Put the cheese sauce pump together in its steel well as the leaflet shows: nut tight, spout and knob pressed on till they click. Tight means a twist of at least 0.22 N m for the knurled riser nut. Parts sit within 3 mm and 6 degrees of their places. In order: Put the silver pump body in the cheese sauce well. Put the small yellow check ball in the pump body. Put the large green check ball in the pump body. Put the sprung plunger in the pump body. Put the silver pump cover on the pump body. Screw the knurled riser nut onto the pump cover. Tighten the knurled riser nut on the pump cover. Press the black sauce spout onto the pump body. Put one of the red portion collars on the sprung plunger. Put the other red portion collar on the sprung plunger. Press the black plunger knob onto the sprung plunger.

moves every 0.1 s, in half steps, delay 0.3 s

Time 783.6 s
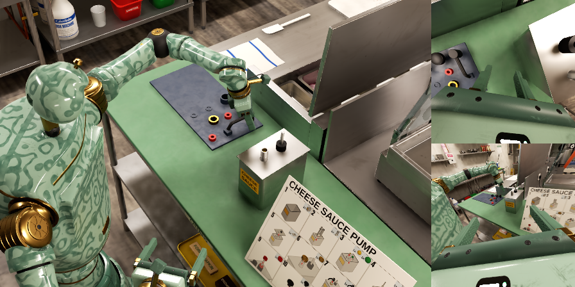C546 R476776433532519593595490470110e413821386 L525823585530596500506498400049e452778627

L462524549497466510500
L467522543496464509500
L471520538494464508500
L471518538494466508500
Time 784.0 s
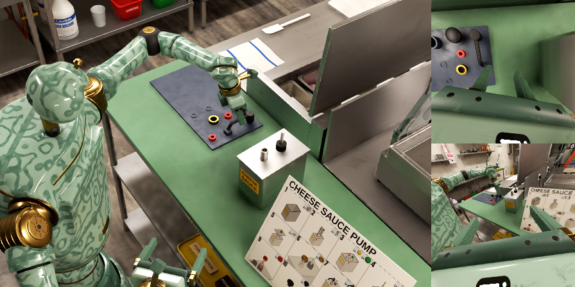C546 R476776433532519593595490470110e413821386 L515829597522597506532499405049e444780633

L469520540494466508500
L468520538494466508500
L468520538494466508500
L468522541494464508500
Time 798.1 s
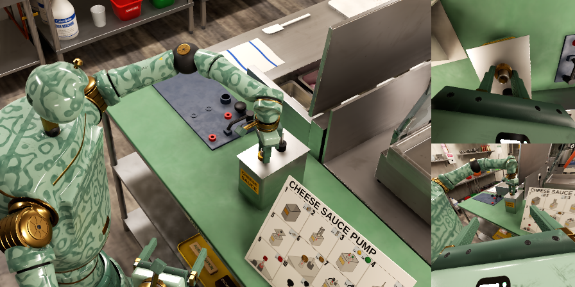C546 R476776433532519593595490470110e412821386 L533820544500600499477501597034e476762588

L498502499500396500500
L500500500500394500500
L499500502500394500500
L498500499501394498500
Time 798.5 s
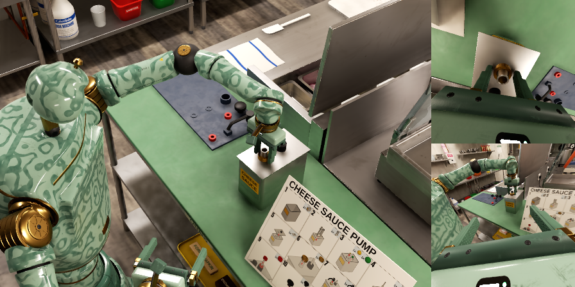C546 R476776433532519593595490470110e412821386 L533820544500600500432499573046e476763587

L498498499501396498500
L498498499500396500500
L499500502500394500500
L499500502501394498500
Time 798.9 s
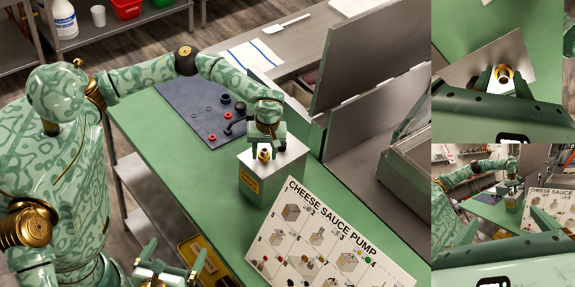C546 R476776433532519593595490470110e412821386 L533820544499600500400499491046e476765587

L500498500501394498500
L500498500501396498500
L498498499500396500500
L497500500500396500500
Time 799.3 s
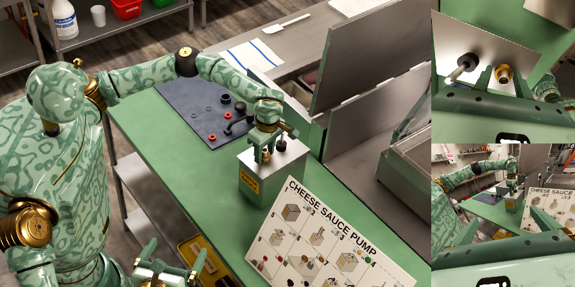C546 R476776433532519593595490470110e412821386 L533820544499600499438499422046e476766588

L499500502501396498500
L500500500501394498500
L498498499500394500500
L499500502500396500500
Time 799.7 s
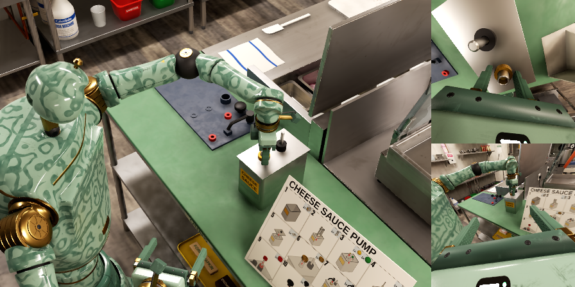C546 R476776433532519593595490470110e412821386 L533820544500600499513499401046e477768589

L500500500501396498500
L500498500501396498500
L498498499500396500500
L497500500500396500500e503520500
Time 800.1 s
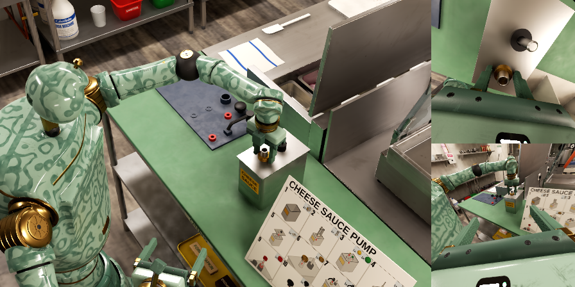C546 R476776433532519593595490470110e412821386 L533820544500600499581499441046e477770589

L499500502500394500500
L500500500500394500500
L498498499500396500500
L498498499501396498500
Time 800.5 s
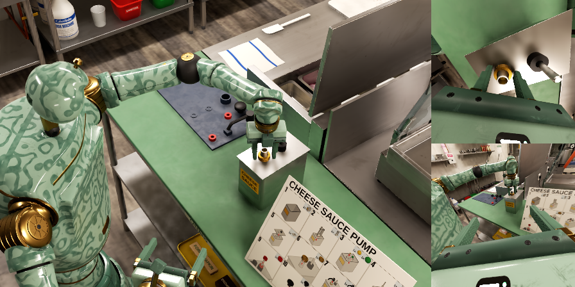C546 R476776433532519593595490470110e412821386 L533820544500600500598500517046e477773589

L499500502501402498500
L499500502500440500500
hold
L498498499500498500500
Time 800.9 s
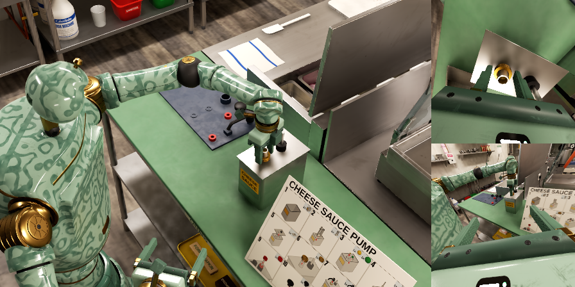C546 R476776433532519593595490470110e412821386 L533820544501600500556499583046e478776589

hold
hold
L499500502500546500460
L499500502500590500460
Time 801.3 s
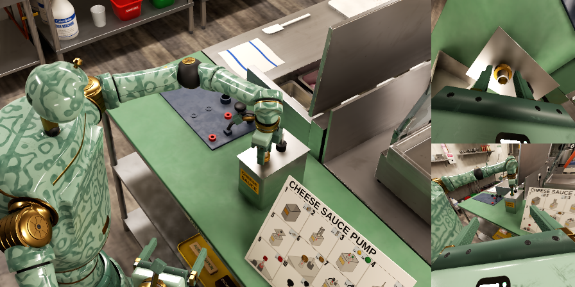C546 R476776433532519593595490470110e412821386 L533820544500600500541500591046e478777588

L500498500499604502465
L500498500499606502500
L499498502500606500500
L499498502500606500500
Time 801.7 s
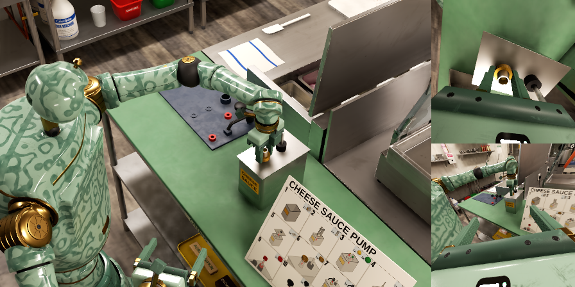C546 R476776433532519593595490470110e412821386 L533820544500600500569499573035e478776589

L499498502502604501500
L499498502500606503500
L499498502499606502500
L499498502500606500500
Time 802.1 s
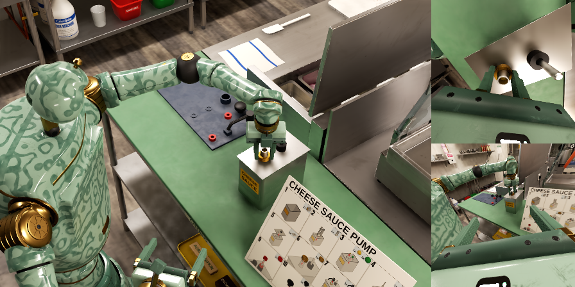C546 R476776433532519593595490470110e412821386 L533820544501600500600499490035e477773589

L499498502502606501500
L500498500502606501500
L499498502502606501500
L499498502500606503500
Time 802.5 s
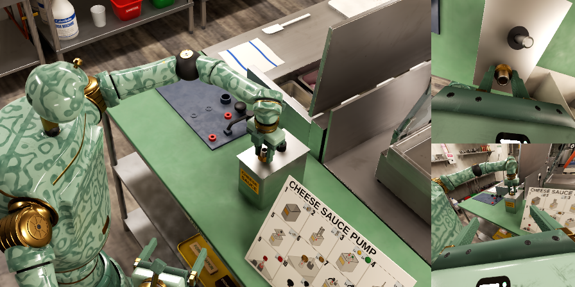C546 R476776433532519593595490470110e412821386 L533820544501600500569499428035e477770589

L500498503500606503500
L500498503500606500500
L499498502500606500500
L499498502500606500500
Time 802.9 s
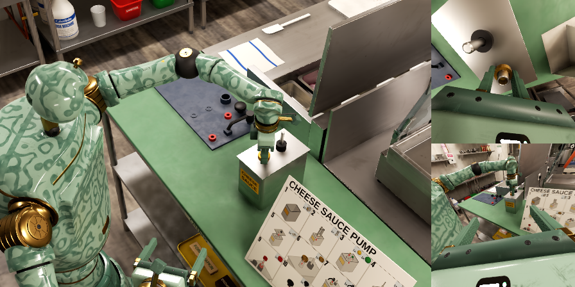C546 R476776433532519593595490470110e412821386 L533820544500600499495499400035e477768589

L499498502500604500500
L499498502500604500500
L499498502500606500500
L499498502499606502500
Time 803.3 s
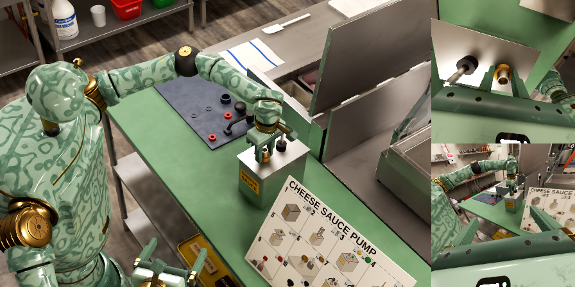C546 R476776433532519593595490470110e412821386 L533820544500600500418500442035e476765588

L499498502500606503500
L499498502500604503500
L499498502500604503500
L499498502500606503500
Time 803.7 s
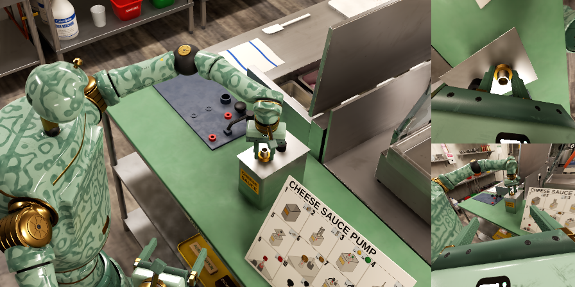C546 R476776433532519593595490470110e412821386 L533820544500600500400500510035e476764588

L499498502502606501500
L499498502502600501500
L499498502502560501500
L499498502502520501500
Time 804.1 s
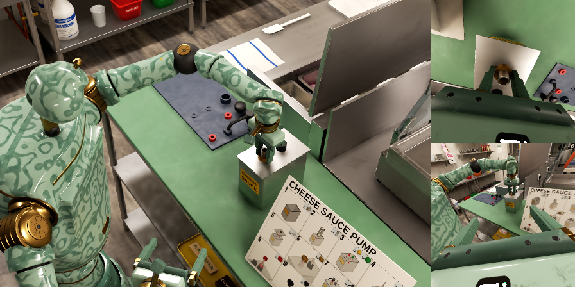C546 R476776433532519593595490470110e412821386 L533820544500600500446501584035e476762587

hold
hold
L499498502502456501511
L499498502502410501500
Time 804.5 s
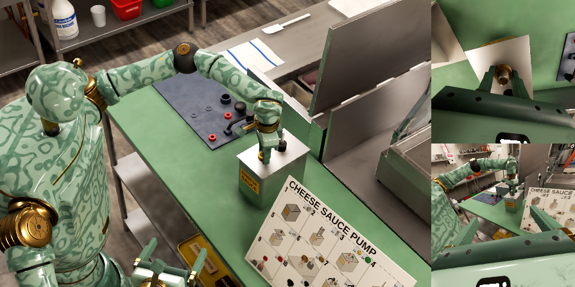C546 R476776433532519593595490470110e412821386 L533820544500600499481501598035e476762587

L497498500502396501500
L497500500500394500500
L500500500501394498500
L500498500501394498500e503514502
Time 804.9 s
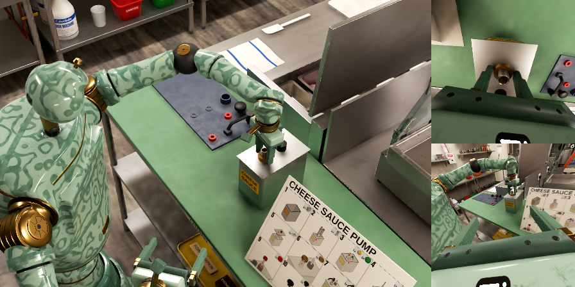C546 R476776433532519593595490470110e412821386 L533820544500600500441500581046e476762587

L498498499500396500500
L497500500500396500500
L497498500501394498500
L497500500501394498500
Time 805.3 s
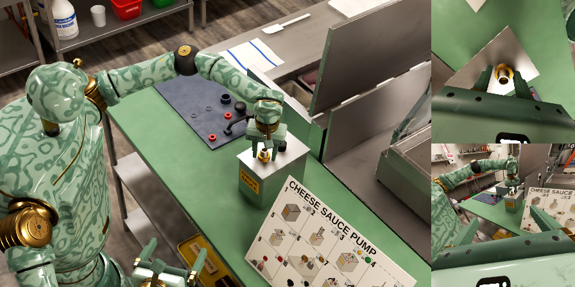C546 R476776433532519593595490470110e412821386 L533820544500600500401500513046e476764587

L500500500498394499500
L500500500498394499500
L500498500500396500500
L498498499500396500500
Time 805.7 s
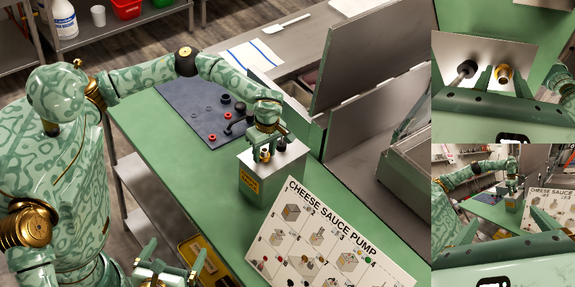C546 R476776433532519593595490470110e413821386 L533820544500600500422500437046e476766588

L500500500501394498500
L499500502501394498500
L499498502500394500500
L498498499500396500500
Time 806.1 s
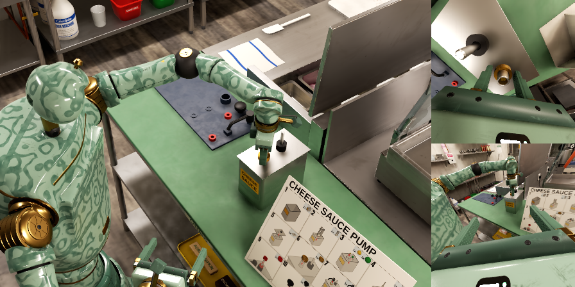C546 R476776433532519593595490470110e413821386 L533820544500600499491499400046e477768589

L498500499500396500500
L498500499500394500500
L499498502500394500500
L499498502501394498500
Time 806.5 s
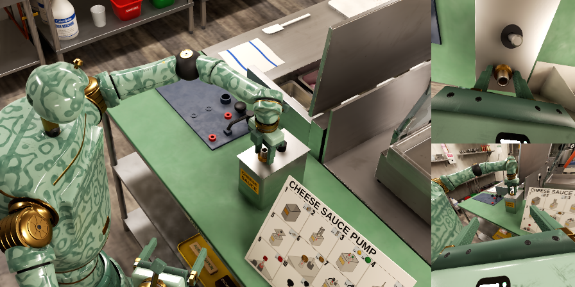C546 R476776433532519593595490470110e413821386 L533820544501600499566499425046e477770589

L500500500501394498500
L498500499500394500500
L500498500500396500500
L499498502500396500500
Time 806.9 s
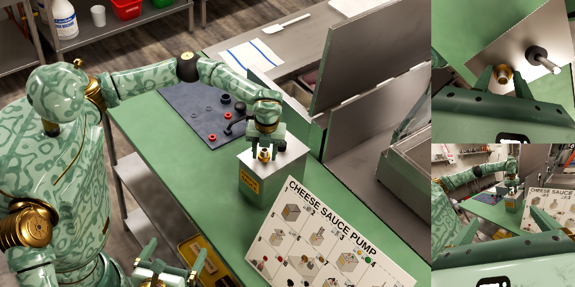C546 R476776433532519593595490470110e413821386 L533820544501600500600499496046e477772589

L497500500500394500500
L497500500500402500500
L500498500500440500500
L500498500500480500500
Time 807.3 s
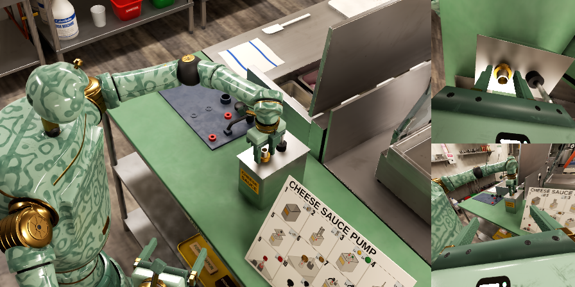C546 R476776433532519593595490470110e413821386 L533820544500600500572500570046e478774589

hold
hold
L497500500500546500460
L497500500500590500460
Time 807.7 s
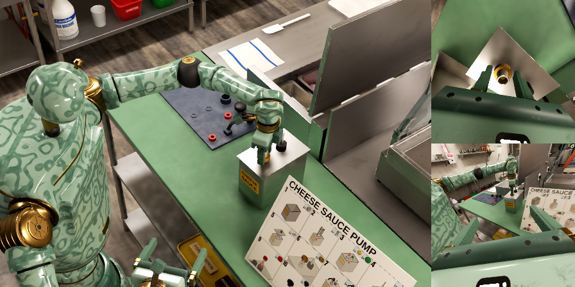C546 R476776433532519593595490470110e413821386 L533820544500600500541500591046e478776588

L500498500500606500465
L500498500500606500500
L499498502499606502500
L499498502499606502500
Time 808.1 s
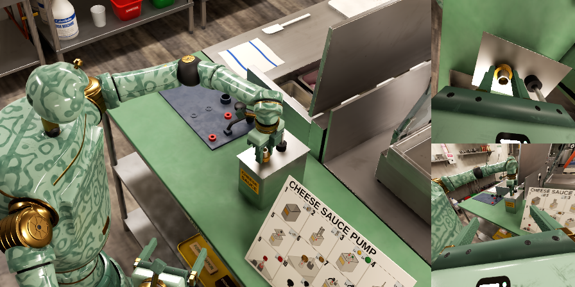C546 R476776433532519593595490470110e413821386 L533821544500600500569500572035e478775589

L499498502499606502500
L499498502499606502500
L499498502499606502500
L499498502502604501500
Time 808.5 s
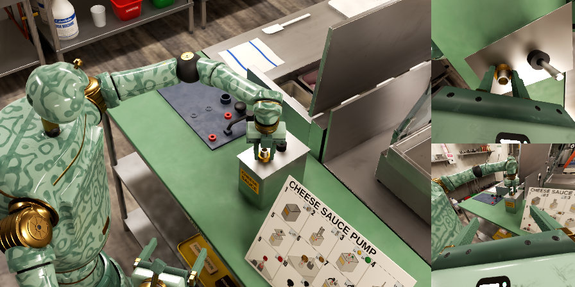C546 R476776433532519593595490470110e413821386 L533821544501600500599499489035e477772589

L499498502502606501500
L499498502502606501500
L499498502502606501500
L499498502502606501500
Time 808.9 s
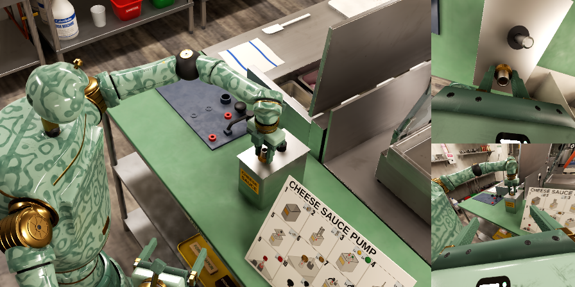C546 R476776433532519593595490470110e413821386 L533821544500600499561499421035e477770589

L499498502502606501500
L499498502502606501500
L499498502502604501500
L499498502500604500500
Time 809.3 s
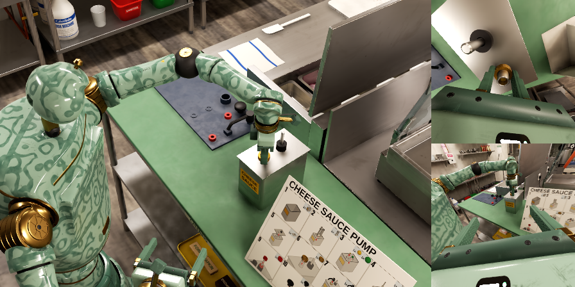C546 R476776433532519593595490470110e413821386 L533821544500600499494499400035e477767589

L499498502499606502500
L499498502499606502500
L499498502499606502500
L499498502500606503500
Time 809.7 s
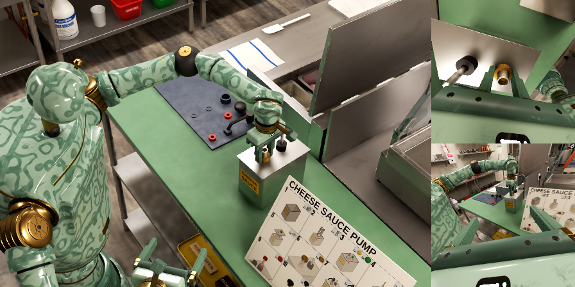C546 R476776433532519593595490470110e413821386 L533821544500600500424500435035e476765588

L499498502500606503500
L499498502500606503500
L499498502500606503500
L499498502502606501500
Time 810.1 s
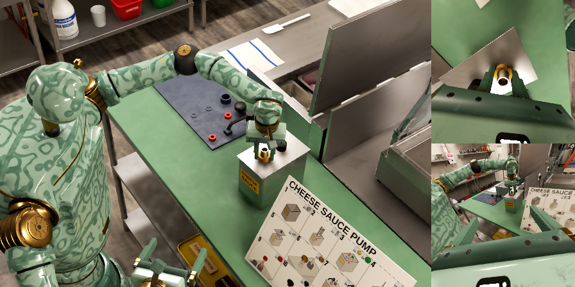C546 R476776433532519593595490470110e413821386 L533821544500600500402500520035e476764588

L499498502502606501500
L499498502502598501500
L499498502502562501500
hold
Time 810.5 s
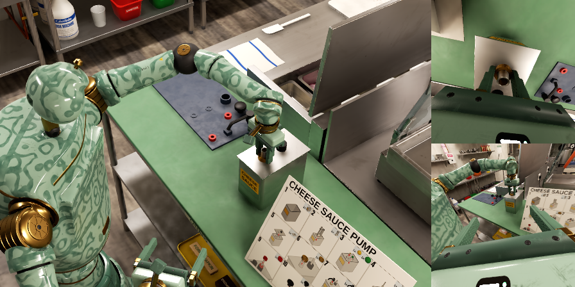C546 R476776433532519593595490470110e413821386 L533821544501600500447501585035e476762588

hold
hold
L499498502502456501511
L499498502502414501500
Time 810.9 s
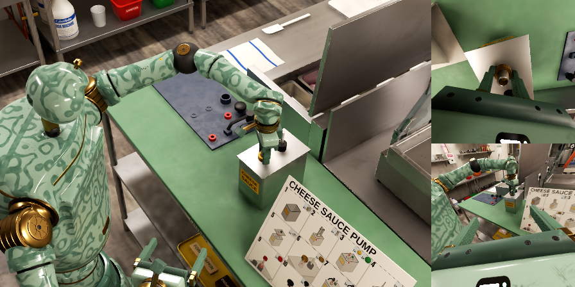C546 R476776433532519593595490470110e413821386 L533821544500600499482501598035e476762587

L497500500503400500500
L497500500503398500500
L498500499500398500500
L498498499498398499500
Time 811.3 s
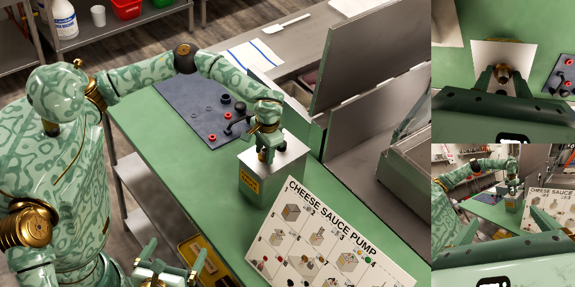C546 R476776433532519593595490470110e413821386 L533821544500600500443500582046e476762587

L499498502500398500500e501514506
L499498502500398500500
L498500499501398498500
L498500499501398498500
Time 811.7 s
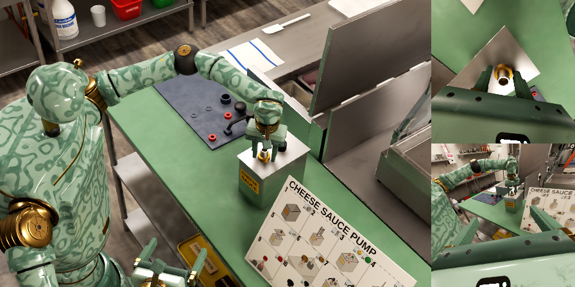C546 R476776433532519593595490470110e413821386 L533821544499600500404500528046e476763587

L500500500500398500500
L500498500498398499500
L499498502501398498500
L497498500501398498500
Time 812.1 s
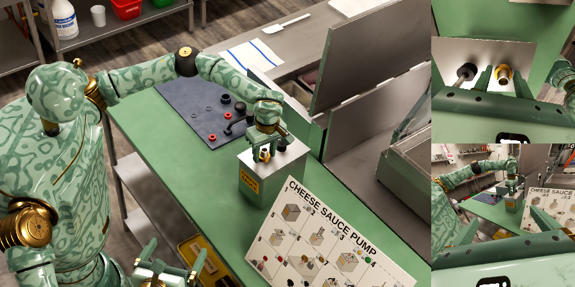C546 R476776433532519593595490470110e412821386 L533821544499600499417499444046e476766588

L498500499500400500500
L500500500500398500500
L500500500500398500500
L500498500501398498500
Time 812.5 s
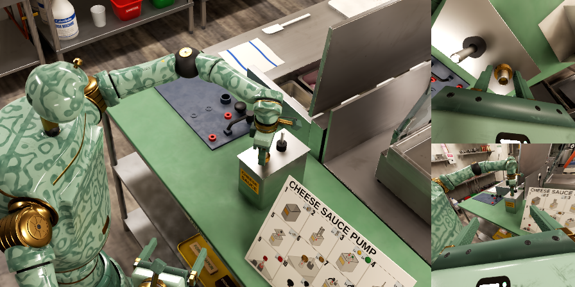C546 R476776433532519593595490470110e412821386 L533821544500600499481499402046e476767589

L498498499501398498500
L498500499500398500500
L499500502500398500500
L499498502498398499500
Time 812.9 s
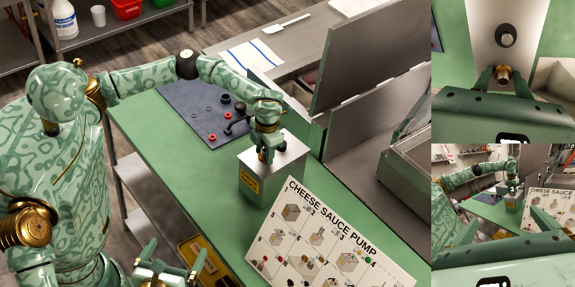C546 R476776433532519593595490470110e412821386 L533821544501600500556499417046e477769589

L499498502500398500500
L498498499500406500500
L498500499501442498500
hold
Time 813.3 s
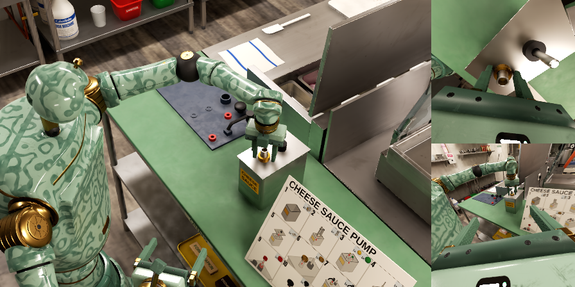C546 R476776433532519593595490470110e412821386 L533821544501600499598499480046e477771590

L499500502500498500500
hold
L500498500500508500460
L500498500500544500460
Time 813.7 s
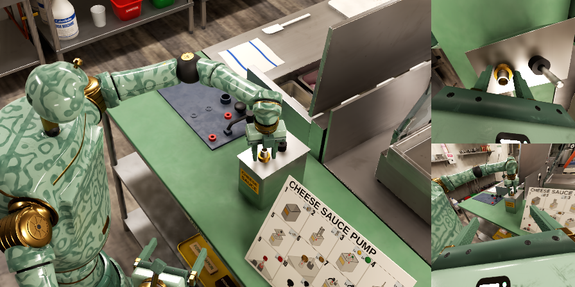C546 R476776433532519593595490470110e412821386 L533821544501600500599499516046e477773589

L500498500500582500490
L499498502500600500490
L499498502502602501490
L499498502502602501500
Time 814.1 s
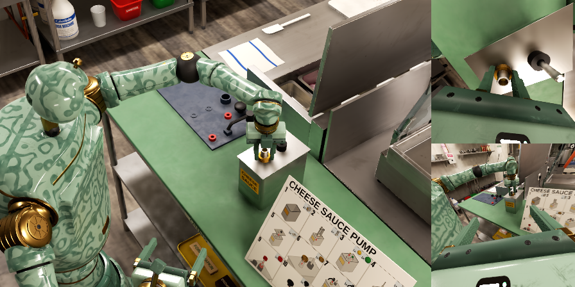C546 R476776433532519593595490470110e412821386 L533821544501600500600499493035e477772589

L499498502502604501500
L499498502502602501500
L499498502502602501500
L499498502502602501500
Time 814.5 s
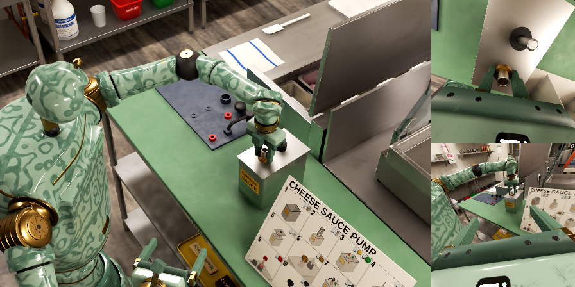C546 R476776433532519593595490470110e412821386 L533821544501600499565498424035e477770590

L499498502503604500500
L499498502503604500500
L499498502503600500500
L499498502503578500500
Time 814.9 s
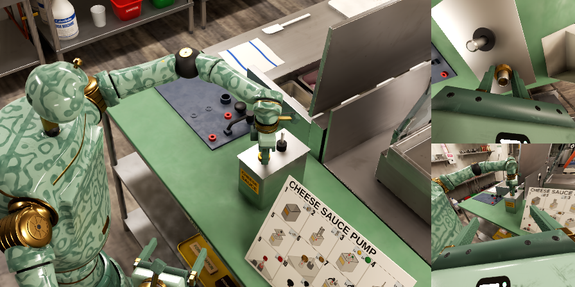C546 R476776433532519593595490470110e412821386 L533821544501600499493499400035e476768589

L499498502503556500500
L499498502503546500500
L499498502503544500500
L499498502501544498500
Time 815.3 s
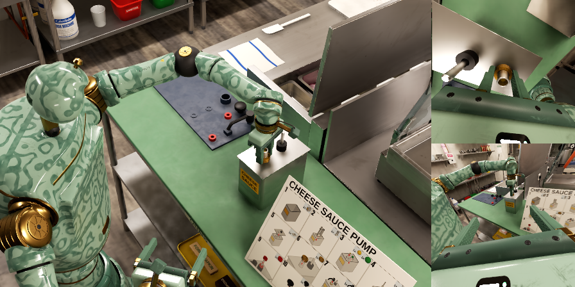C546 R476776433532519593595490470110e412821386 L533821544500600499433500426035e476766589

L499498502500544500500
L499498502500544500500
L499498502501542498500
L499498502500542500500
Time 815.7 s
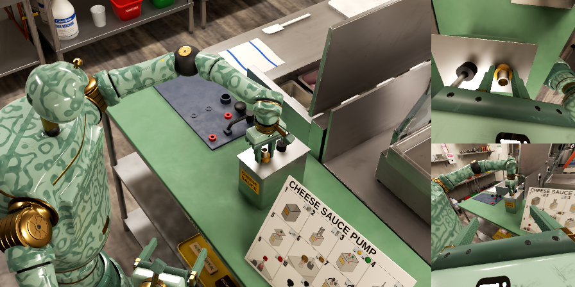C546 R476776433532519593595490470110e412821386 L533821544500600499412500453035e476765588

L499498502502544501500
L499498502503544500500
L499498502500544500500
L500500500500486500500
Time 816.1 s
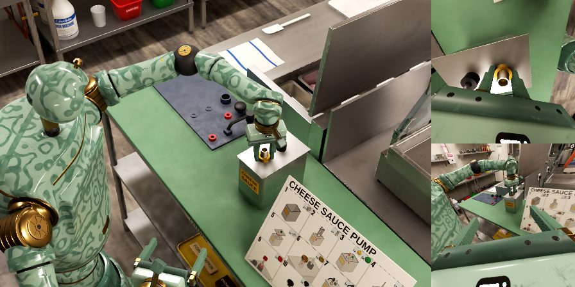C546 R476776433532519593595490470110e412821386 L533821544500600499402500480035e476764588

L498500499500466500500
hold
hold
hold
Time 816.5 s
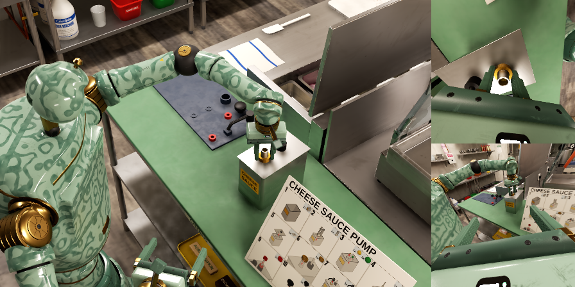C546 R476776433532519593595490470110e412821386 L533821544500600500400500491035e476764588

L497500500500506500500
L497500500500510500500
hold
hold
